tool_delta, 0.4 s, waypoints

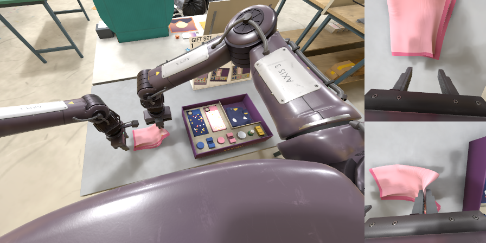R -103 595 314, 0 100 -1, 97 0 24, 4. L -276 644 247, 0 100 0, 24 0 -97, 55. Base. Head -14 60. Camera 691, 0 87 50, 100 0 0

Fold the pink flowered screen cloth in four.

R500490437500500500496 L500500500 B500500500
